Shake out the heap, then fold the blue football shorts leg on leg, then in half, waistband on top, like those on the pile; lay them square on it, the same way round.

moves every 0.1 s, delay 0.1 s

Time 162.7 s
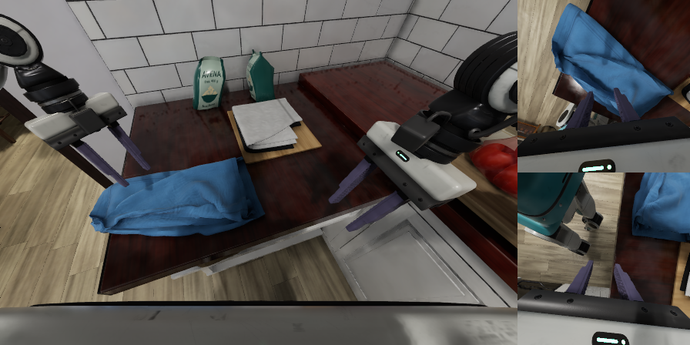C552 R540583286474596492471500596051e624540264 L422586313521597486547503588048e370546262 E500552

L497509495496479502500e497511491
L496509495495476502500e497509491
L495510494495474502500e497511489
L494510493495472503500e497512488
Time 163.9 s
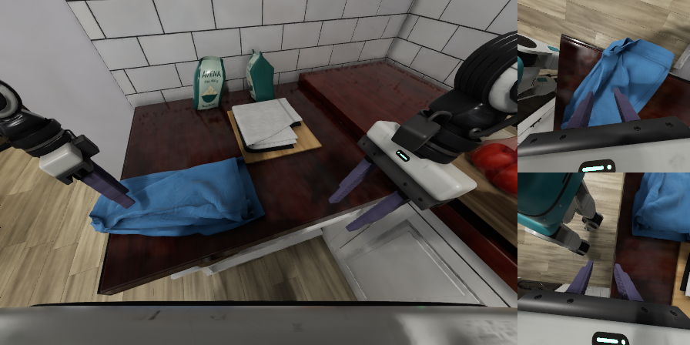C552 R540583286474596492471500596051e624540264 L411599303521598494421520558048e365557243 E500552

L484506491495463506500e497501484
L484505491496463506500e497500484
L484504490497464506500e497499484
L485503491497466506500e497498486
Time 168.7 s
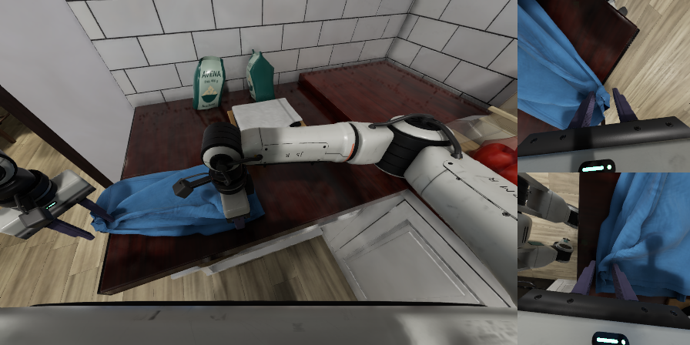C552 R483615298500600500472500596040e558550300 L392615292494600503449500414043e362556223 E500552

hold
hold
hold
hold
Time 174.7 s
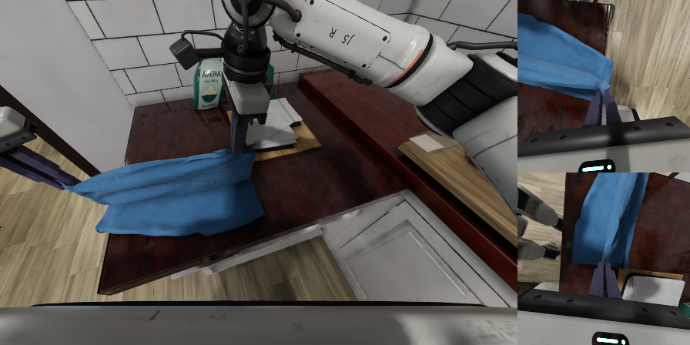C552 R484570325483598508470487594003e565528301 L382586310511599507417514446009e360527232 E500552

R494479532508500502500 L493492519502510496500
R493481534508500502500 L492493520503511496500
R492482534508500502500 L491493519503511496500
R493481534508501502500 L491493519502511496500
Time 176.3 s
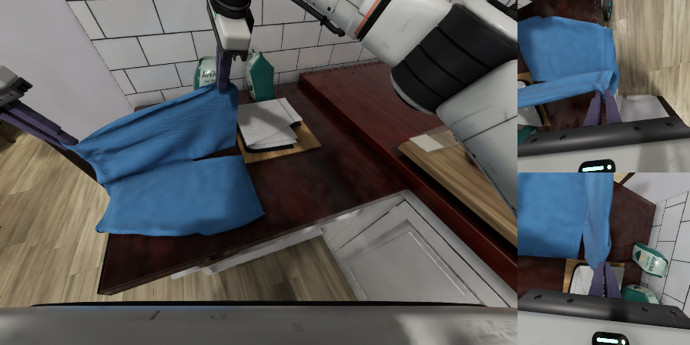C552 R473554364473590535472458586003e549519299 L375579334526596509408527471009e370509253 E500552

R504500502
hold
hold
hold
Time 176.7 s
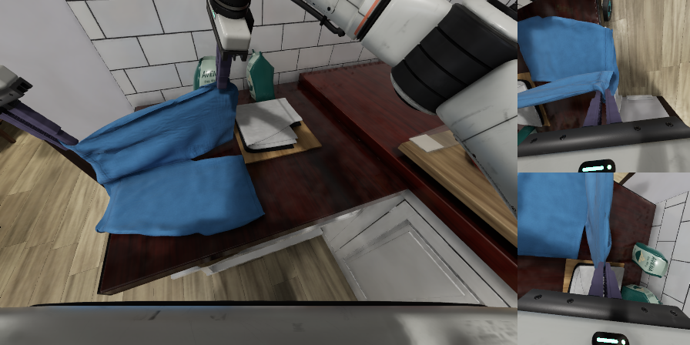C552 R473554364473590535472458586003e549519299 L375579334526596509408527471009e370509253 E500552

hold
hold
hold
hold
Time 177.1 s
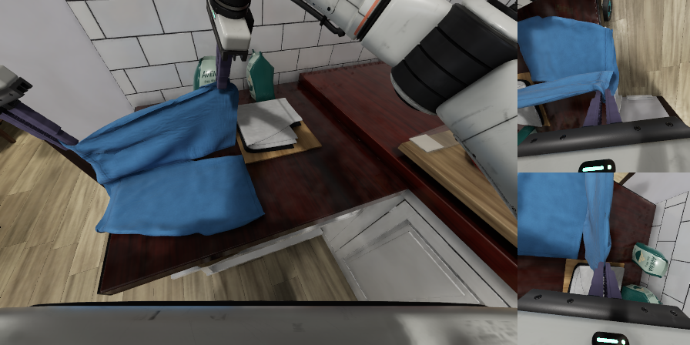C552 R473554364473590535472458586003e549519299 L375579334526596509408527471009e370510253 E500552

hold
hold
hold
hold
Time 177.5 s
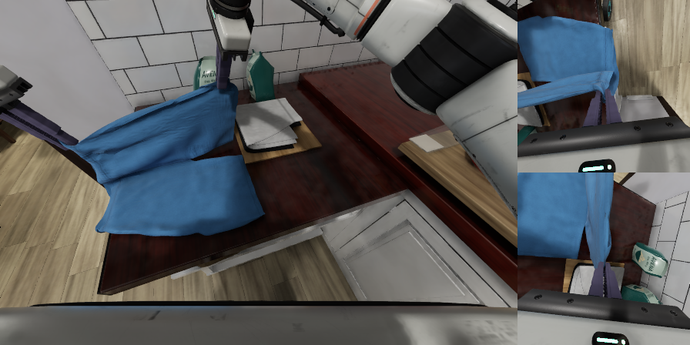C552 R473554364473590535472458586003e549519299 L375579334526596509408527471009e370510253 E500552

hold
hold
hold
hold
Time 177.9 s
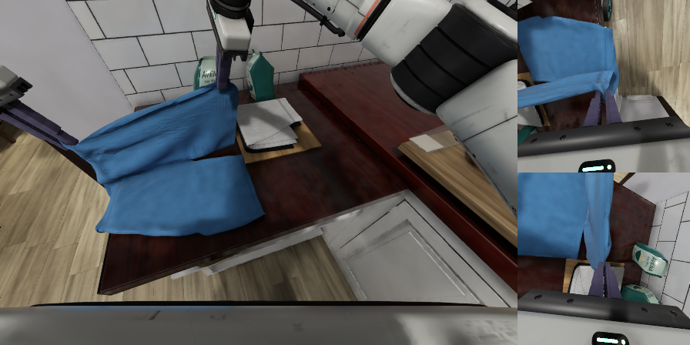C552 R473554364473590535472458586003e549519299 L375579334526596509408527471009e370510253 E500552

hold
hold
hold
hold
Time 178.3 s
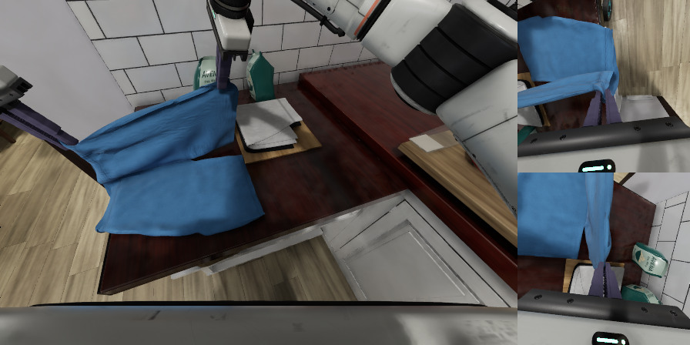C552 R473554364473590535472458586003e549519299 L375579334526596509408527471009e370510253 E500552

hold
hold
hold
hold
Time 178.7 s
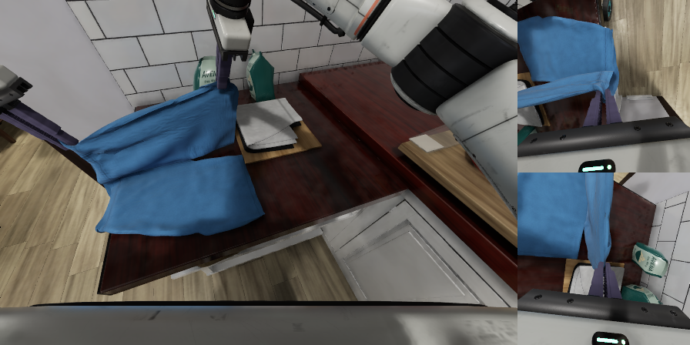C552 R473554364473590535472458586003e549519299 L375579334526596509408527471009e370510253 E500552

hold
hold
hold
hold
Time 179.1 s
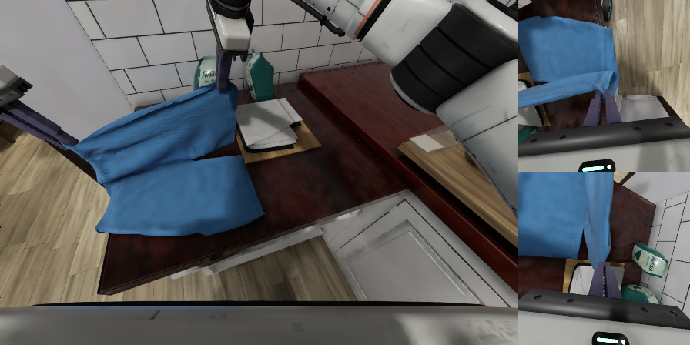C552 R473554364473590535472458586003e549519299 L375579334526596509408527471009e370510253 E500552

hold
hold
hold
hold
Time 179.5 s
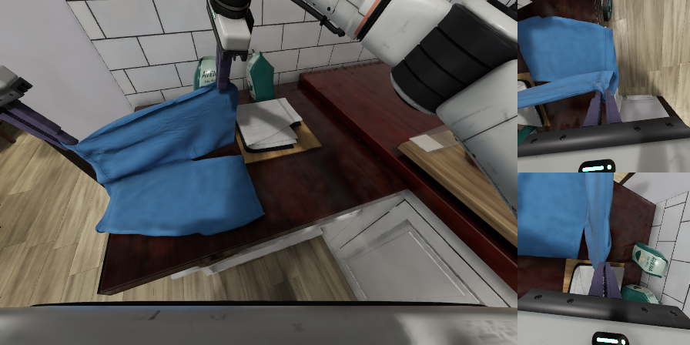C552 R473554364473590535472458586003e549519299 L375579334526596509408527471009e370510253 E500552

hold
hold
hold
hold
R507504490 L500504491500497499500
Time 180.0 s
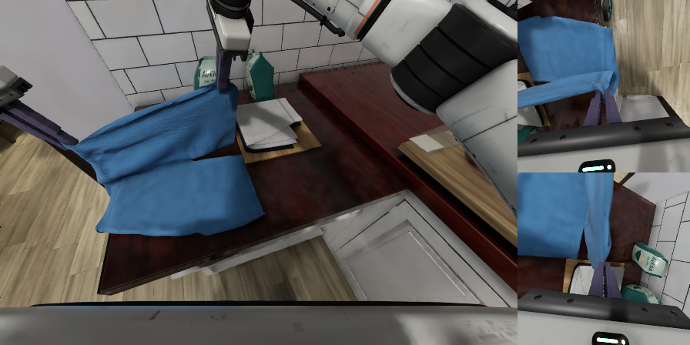C552 R473554364473590535472458586003e549519299 L375579334526596509408527471009e370510253 E500552

R510507478 L504506485501494496500
R512508472 L506506482502492494500
R511508471 L506507482502492494500
R511510471 L507507483502492494500
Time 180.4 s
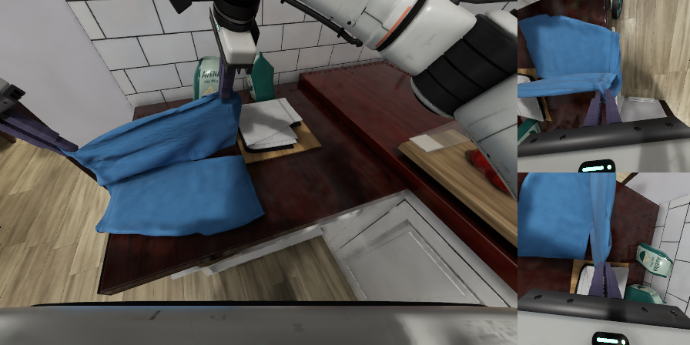C552 R477557352473589536472457586003e560522300 L377581328532593516415536462009e364516242 E500552

R511511471 L508507482502493494500
R511514471 L507509481502494494500
R511519471501500500500 L507513480503494493500
R511522471502500500500 L508515481503494493500e499568475
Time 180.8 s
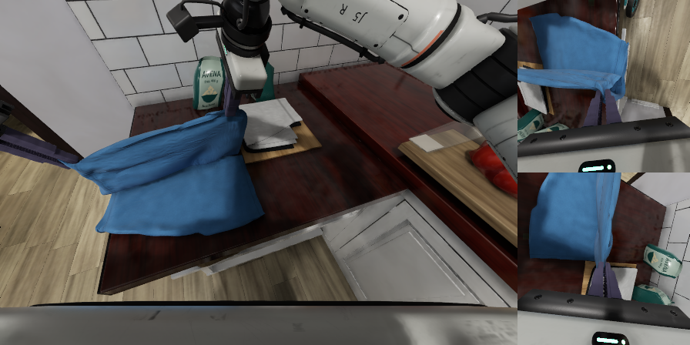C552 R481563340473589537472456585003e569525300 L380585320539589523423546456009e359536230 E500552

R511522470502500500500 L508514481503494494500
R512521470502500501500 L507514481503494494500
R511522471 L506513482504495494500
R509522475501501500500 L504513484503495495500
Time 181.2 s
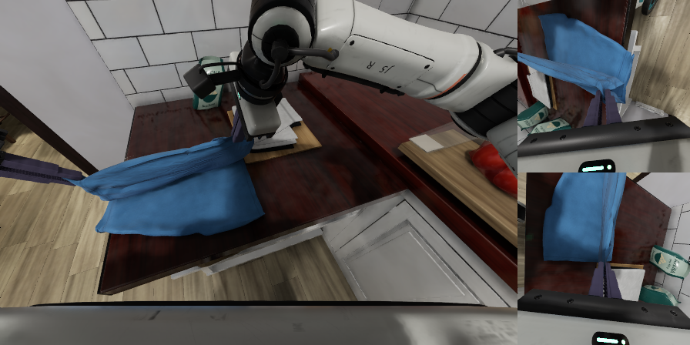C552 R485572327472587540473453584003e578530299 L384591312545583533432556452009e364561220 E500552

R508522479502501500500 L504513487503496495500
R507521482502500500500 L504513489503497496500
R507522483502500500500 L504513489503497496500
R507522483502500500500 L504513489503497496500
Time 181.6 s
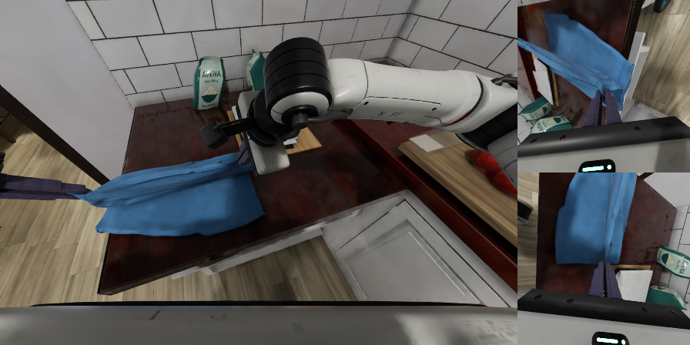C552 R488582319472586543473450582003e581535298 L385597306548578539439562451009e370573212 E500552

R506521482502500501500 L504513489503497496500
R506521482502500501500 L504512490504497496500
R507522483502500500500 L504512490504497496500
R506524484502500500500 L503512491503497496500
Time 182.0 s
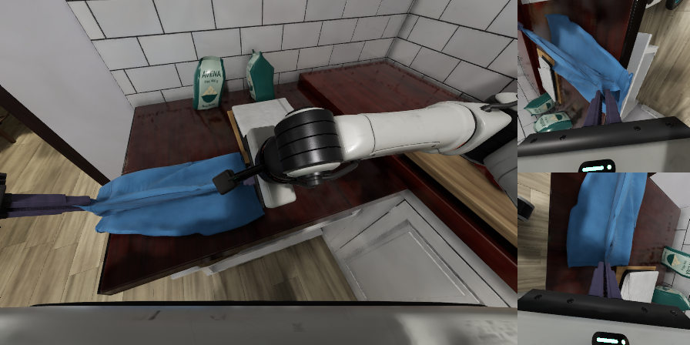C552 R491592311470584545474447581003e584541297 L387603302551572546446569452009e378582205 E500552

R505527486502501499500 L502513493503497496500
R504528487503501499500 L502513494503497497500
R504528487503501499500 L502513493503497497500
R505528487503501499500 L502512493503497497500
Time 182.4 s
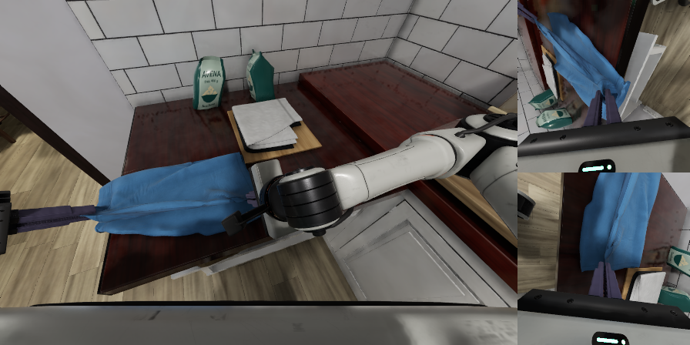C552 R493604305472582549474444579003e583549296 L389608299553567552452574453009e385587200 E500552

R505525488 L502511494503497497500
R503515493501501500500 L501507497
R502505498
R501501500
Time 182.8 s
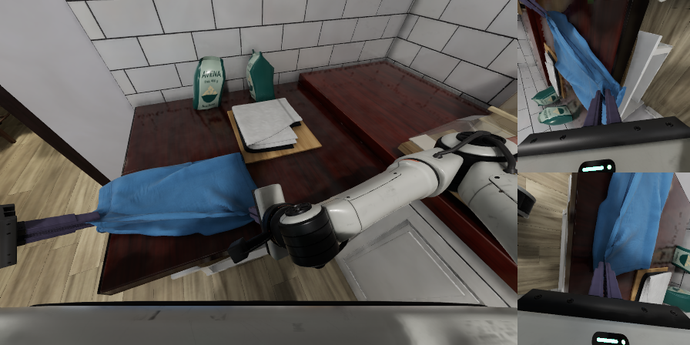C552 R494611301472581551475442578003e583554295 L389612297553564555455577454009e389590197 E500552

R501500500500500499500 L499500500
hold
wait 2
R500503499503500501500 L500503499503500497500
R499506497505500501510 L501505498505500495508
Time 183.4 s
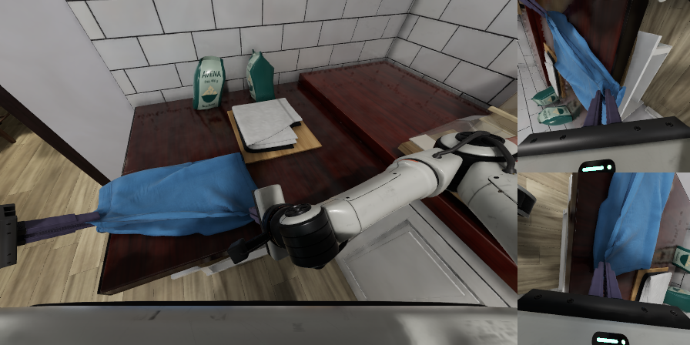C552 R494611301472581551475442577003e582555295 L389612297554564555455577454009e389590197 E500552

R499504497504500501505 L501504499504499497500
R500501499502500500509 L500501500502499499510
R500500500 L500500500500500500504
hold
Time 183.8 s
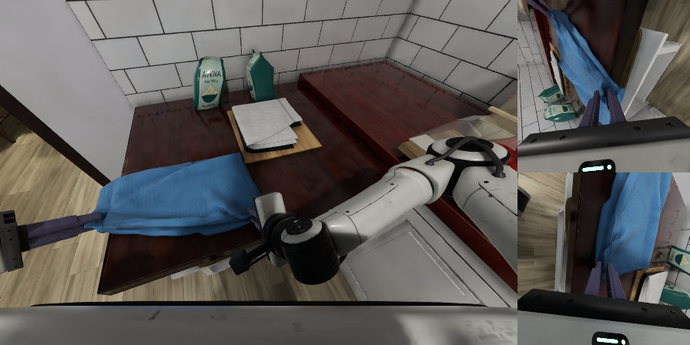C552 R494613300471578555475438575010e581557295 L389613297556558559459581458019e392592196 E500552

hold
L501500500500500500495
hold
hold
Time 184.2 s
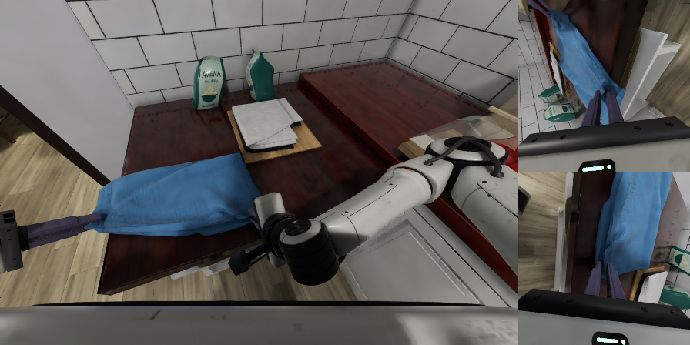C552 R494613300471578555475438575012e581557295 L389613297556559559459581458014e392592196 E500552

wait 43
R500500500500500500506 L500500500500500500508
hold
hold
hold
hold
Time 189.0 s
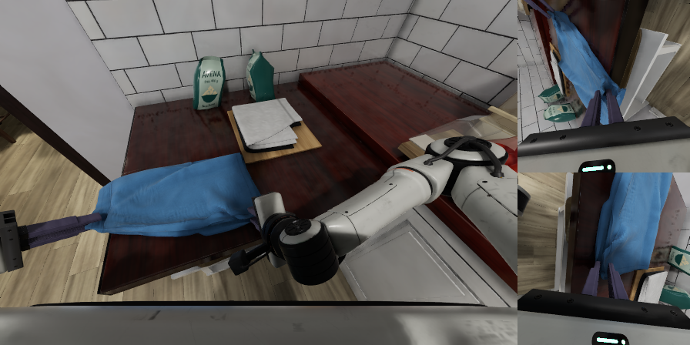C552 R494613300471578555475438575018e581556295 L389613297556559559459581458019e392592196 E500552

hold
R501500499500500500503 L499500499500500500503
R502498495 L494498494
R504496490500500500503 L490497489500501500503
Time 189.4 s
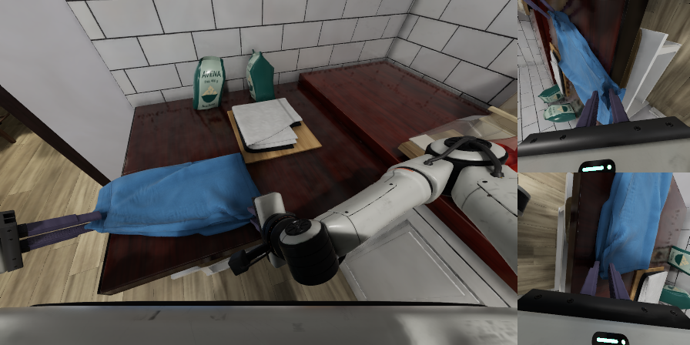C552 R494613300471578555475438575021e581557295 L389613296556559559459581458025e392592196 E500552

R504495486 L488497488
R504494487499501500500 L487496488500501500506
R502488490496501499500 L483491490499504501500
R499480493493500498500 L480487491497507503506
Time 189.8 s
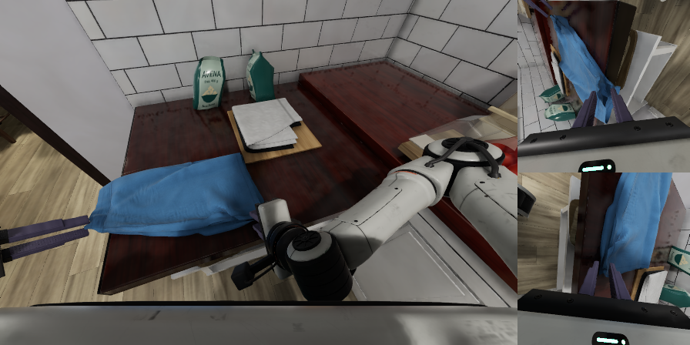C552 R496610295472579554476439576024e580556296 L383611291557559557458581458034e389589195 E500552

R498476495491500497500 L479485492496509503500
R498478495492500497500 L481487492497508503500
R498486497495499498500 L488492495498505502500
L496497498
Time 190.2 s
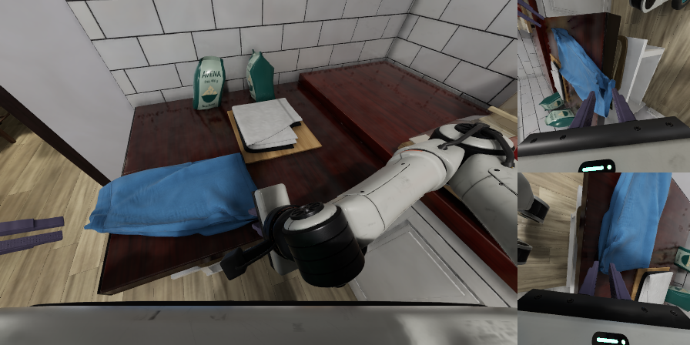C552 R495600292474586545473449582024e578550298 L375605287560564548450577460040e380582200 E500552

hold
hold
hold
R509499504498507503503 L500502503502500499507
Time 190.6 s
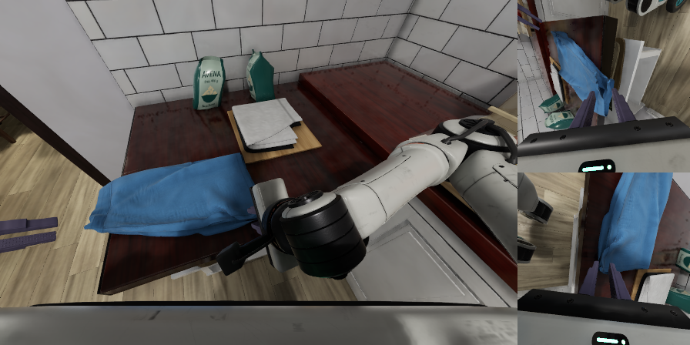C552 R495600292475586544473450582024e578550298 L374605287561564547450577460040e380582200 E500552

R518498509495513506506 L501504507504501499514
R521497511495515506500 L501505508505502498500
R520497510495515506504 L501506507504501498517
R520497510494515506500 L500506507504501498500
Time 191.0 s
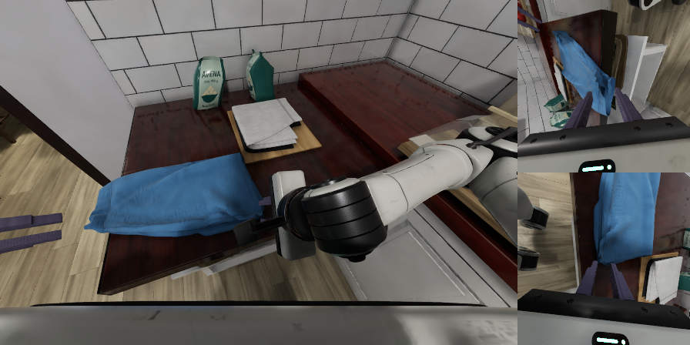C552 R503599296476587543496455589034e589552293 L375607290563559550451580466060e380583202 E500552

R521497511494514506503 L500505507504501498507
R520498511495514506500 L500505507504501498500
R520498510495515506503 L501505507505501498507
R520497510495515506500 L501505507505501498500
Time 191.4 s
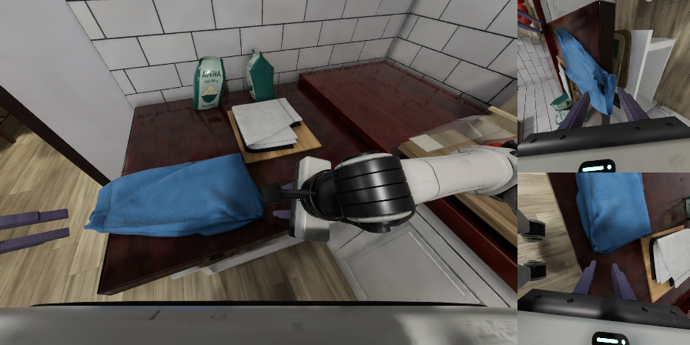C552 R512597301477589540520464591040e601552287 L375609293566554552453584473074e381585204 E500552

R520497510495515506503 L500504508504501498506
R520497511495515507500 L500505507504501498500
R520497511494514506503 L500505507504502498507
R520498510494514506500 L501505507504502498500
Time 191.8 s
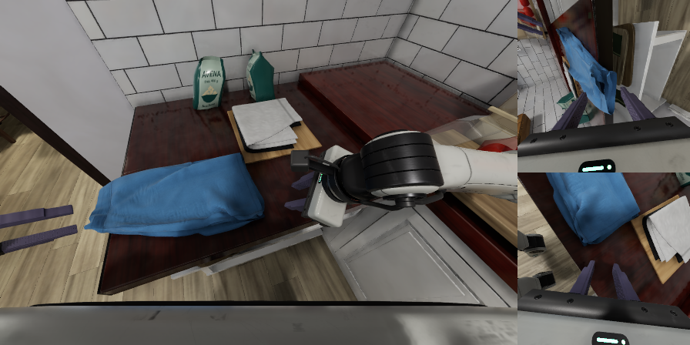C552 R521596306477590538543475587046e610552279 L375611297569548554456587480087e381587208 E500552

R520498510495515506504 L501505507504501498507
R520497510495515506500 L501505507504501498500
R520497510495514506500 L501504507504501499500
R519499510495513506500 L505505508
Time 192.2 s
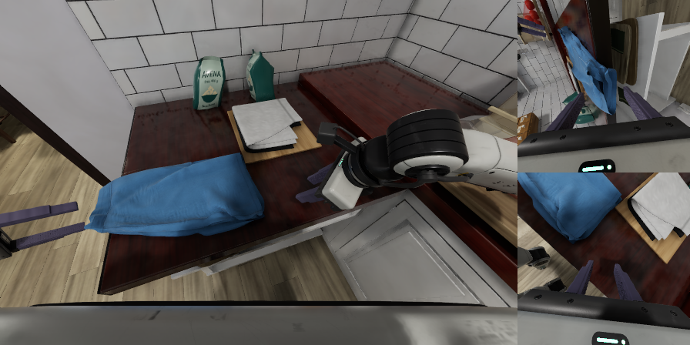C552 R530595310476590536564487576050e618551271 L375613300572542555458590486094e382589211 E500552

R519500509495513505500 L510507509
R518499509496513505500 L512507509500500499500
R518500509496512505504 L511507509
R518500509495512505500 L512507509
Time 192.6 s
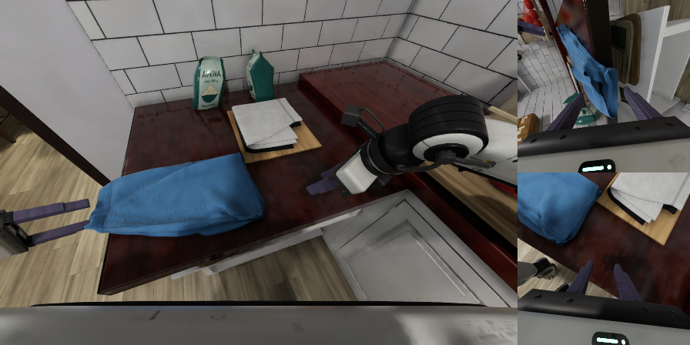C552 R538595314476591534578498563050e623550264 L380616304572541556459590487094e384591213 E500552

R518500509495512505505 L512507510
R517500509496512505500 L512508510
R517500509496512505507 L512507509
R517500509496512505500e506494489 L511506508
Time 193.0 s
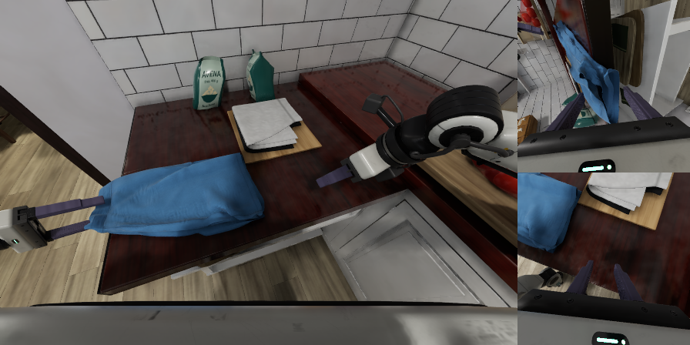C552 R546595318474591532588508547050e626548258 L386620308572541556459590486094e386593214 E500552

R516500508496511504510e506494490 L510506508
R515500508496510504500 L510506508
R513500507497509504500 L509505507
R509500504498505502500 L506503504
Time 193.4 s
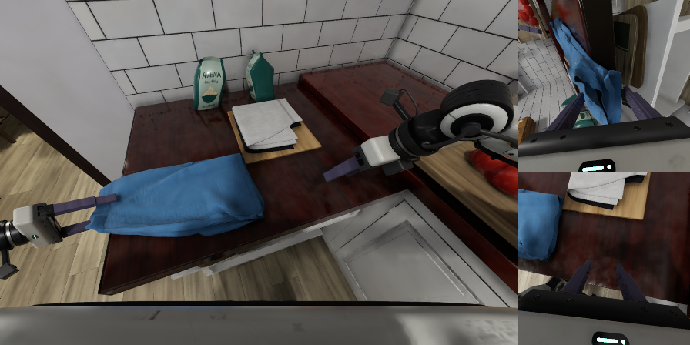C552 R553595322473591531593517532060e628547254 L390623311572541555459590486094e388595215 E500552

R503500501
hold
L499500500
L499500500500500500486
L499497500
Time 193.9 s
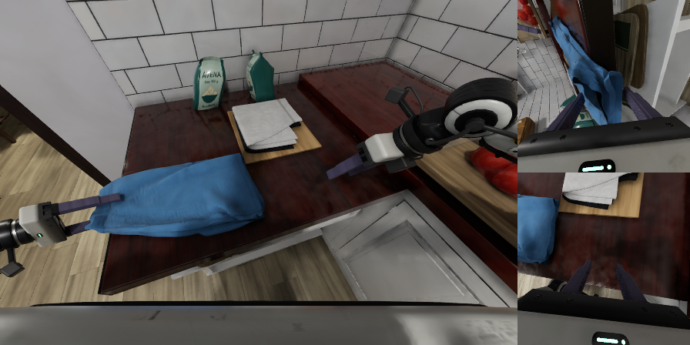C552 R554595322473591530594517531060e628547254 L390623312572541556459590486094e389596215 E500552

L498494500500500500472
L498493499
L498493499500500500481
L498493499
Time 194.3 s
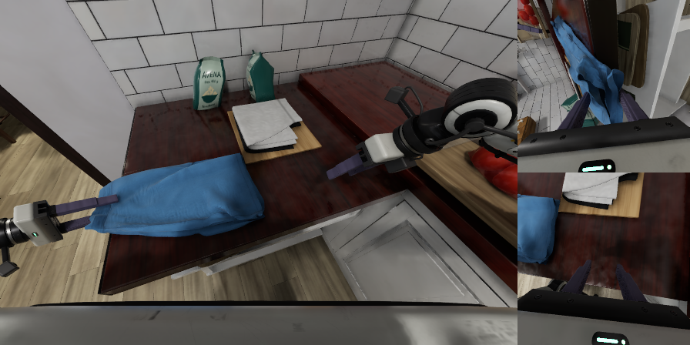C552 R554595322473591530594517531060e628547254 L390620312572541556459590486054e388595215 E500552

L498494499500500500490
L498495498
L497496498500500500490
L497496498500500500490
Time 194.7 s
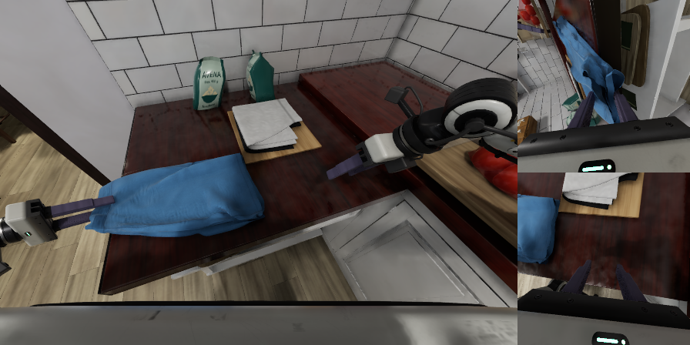C552 R554595322473591530594517531060e628547254 L388618311572542556458590486034e387594215 E500552

L498496499500500500490
L499496499500500500488
L499496499500500500490
L499496499500500500490
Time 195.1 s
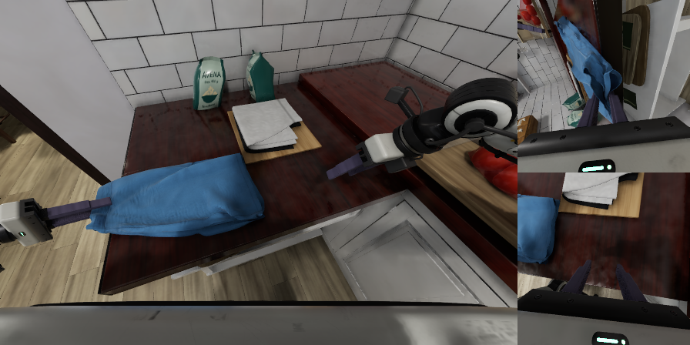C552 R554595322473591530594517531060e628547254 L388616310572542556458590486016e386594214 E500552

L499496499500500500492
L499497499500500500493
L500498500
hold
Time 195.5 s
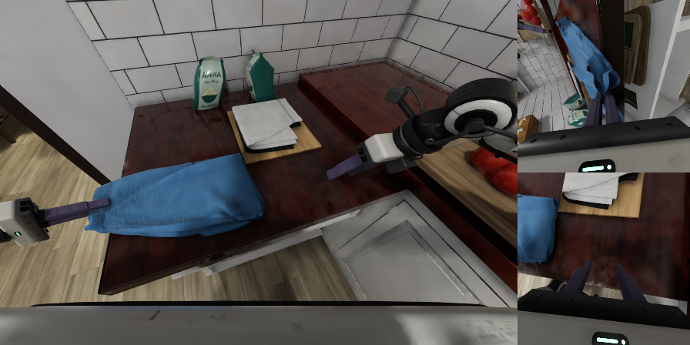C552 R554595322473591530594517531060e628547254 L387615310572542556458590486007e386593214 E500552

hold
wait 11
L501499500500500501500e497498497
L506492502499500505500
L511485503497500509500
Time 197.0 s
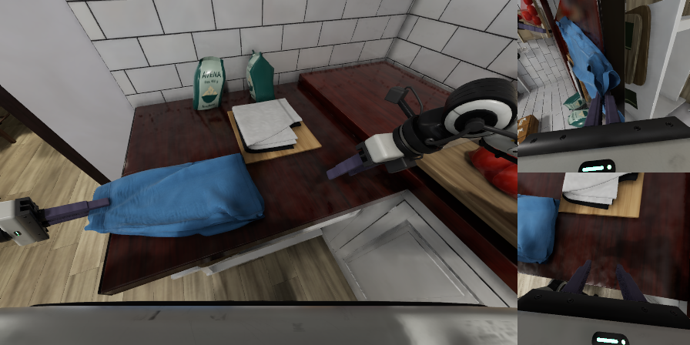C552 R554595322473591530594517531060e628547254 L388614310571543556457589486007e385592213 E500552

L514482504496500511500
L514482504497501511500
L513482504497501511500
L513483504496500511500
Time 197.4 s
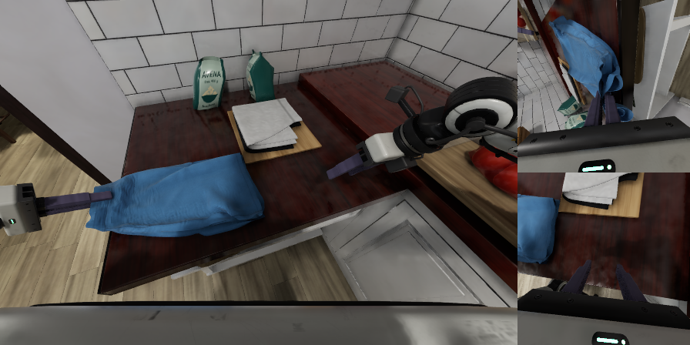C552 R554595322473591530594517531060e628547254 L394606312563557553443580482007e382588211 E500552

L515482504496500511500
L516482505497501511500
L516482505497501511500
L516482505497500511500
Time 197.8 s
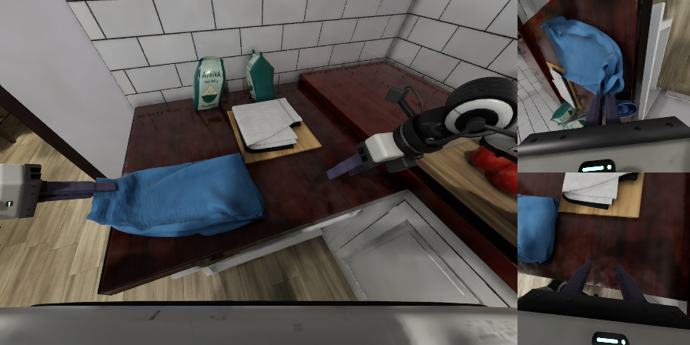C552 R554595322473591530594517531060e628547254 L400598314552570549429567478007e375582214 E500552

L516482505496500511500
L516482505496501511500
L517482505497501511500
L518482505497501511500
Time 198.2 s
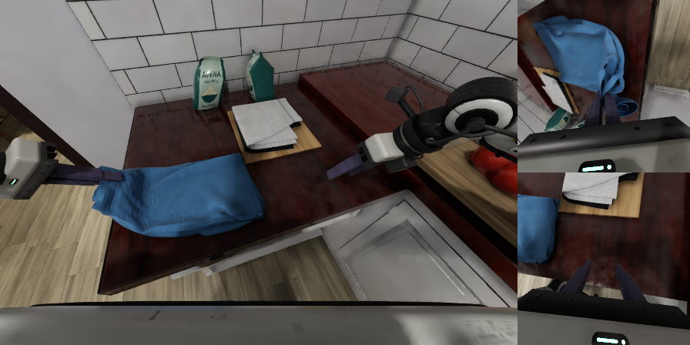C552 R554595322473591530594517531060e628547254 L408591316538581544418552474007e367569223 E500552

L516484505497501510500
L514486505498501509500
L512487503498500508500e488422510
L509489502498500506500e496403502
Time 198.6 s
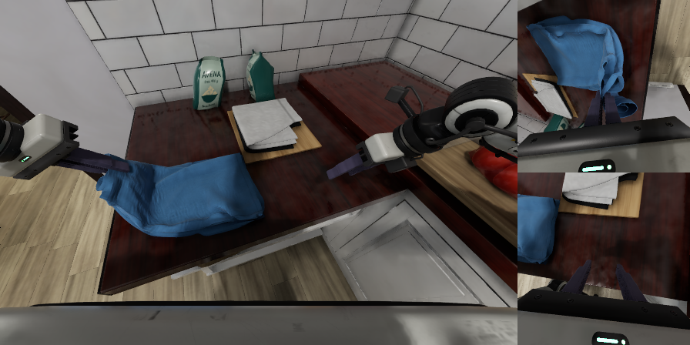C552 R554595322473592530594517531060e628547254 L414584318525588540411537473007e360540230 E500552

L508490502498500505500e507414504
L508491503499500504500e512442509
L510493504499501504500e512460512
L512489505498501506500e518458519
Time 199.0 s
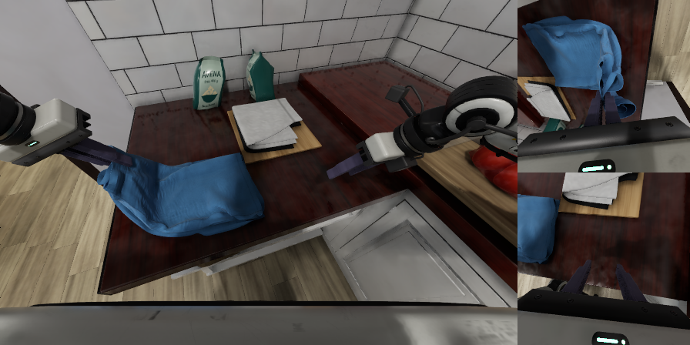C552 R554595322473591530594517531060e628547254 L418580319516591538408528472007e364510233 E500552

L518484506497501510500
L524481507496501512500
L525481507496500512500e539457533
L523485507497500511500e535471531
